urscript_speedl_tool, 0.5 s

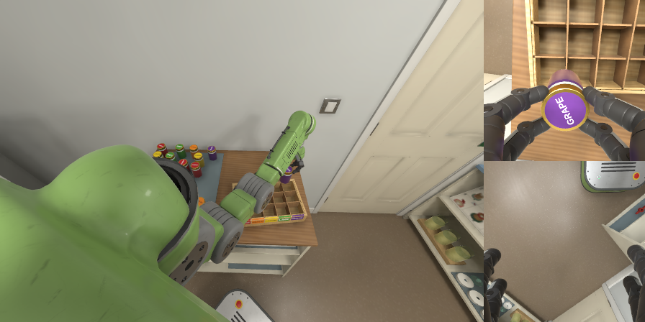R 506 608 -71, 0 100 0, -74 0 67, 126, tips 18 -74 147, 18 74 147, -18 74 147, -18 -74 147. L 211 620 525, -1 100 0, -100 -1 -9, 33, tips 19 25 146, 18 -24 146, -18 -21 146, -18 23 146. Base. Head 42 47. Camera 1673, 0 73 68, 100 0 0

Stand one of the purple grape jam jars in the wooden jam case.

speedl(in_tool([0.000, -0.001, 0.000, 0.00, 0.00, 0.00]), a=5) # right
rq_move(0) # right
set_thumb([0.000, 0.000, 0.000]) # right
set_index([0.000, 0.000, 0.000]) # right
set_middle([0.000, 0.000, 0.000]) # right
set_ring([0.000, 0.000, 0.000]) # right
speedl(in_tool([0.016, -0.043, -0.003, 0.00, 0.00, 0.00]), a=5) # left
rq_move(218) # left
set_thumb([0.000, 0.000, 0.000]) # left
set_index([0.000, 0.000, 0.000]) # left
set_middle([0.000, 0.000, 0.000]) # left
set_ring([0.000, 0.000, 0.000]) # left
set_base([0.000, 0.000, 0.000])
set_head([0.00, 0.00])
